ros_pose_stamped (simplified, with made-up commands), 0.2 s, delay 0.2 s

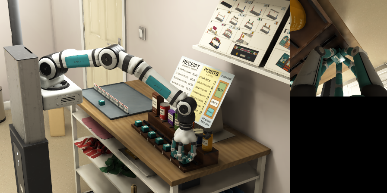R 444 -597 53, -1 1 -100, -100 6 1, 27, tips 0 -24 147, 22 -7 146, 11 17 146, -11 17 147, -20 -7 147. Base. Camera -550 -1974 1003, 46 81 -36, 87 -50 0
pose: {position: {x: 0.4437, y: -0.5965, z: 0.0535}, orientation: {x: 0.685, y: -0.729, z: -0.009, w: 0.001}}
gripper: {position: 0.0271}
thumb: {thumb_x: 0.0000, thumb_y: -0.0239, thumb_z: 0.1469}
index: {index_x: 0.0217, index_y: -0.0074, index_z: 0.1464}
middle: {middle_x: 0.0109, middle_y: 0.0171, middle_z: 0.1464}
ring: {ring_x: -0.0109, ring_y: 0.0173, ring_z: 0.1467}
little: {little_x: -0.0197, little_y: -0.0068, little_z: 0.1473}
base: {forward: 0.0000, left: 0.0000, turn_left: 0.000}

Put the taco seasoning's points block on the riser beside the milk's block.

pose: {position: {x: 0.4429, y: -0.5968, z: 0.0439}, orientation: {x: 0.683, y: -0.730, z: -0.011, w: 0.002}}
gripper: {position: 0.0119}
thumb: {thumb_x: 0.0000, thumb_y: -0.0147, thumb_z: 0.1428}
index: {index_x: 0.0126, index_y: -0.0061, index_z: 0.1424}
middle: {middle_x: 0.0118, middle_y: 0.0099, middle_z: 0.1442}
ring: {ring_x: -0.0118, ring_y: 0.0090, ring_z: 0.1439}
little: {little_x: -0.0084, little_y: -0.0037, little_z: 0.1421}
base: {forward: 0.0000, left: 0.0003, turn_left: 0.000}
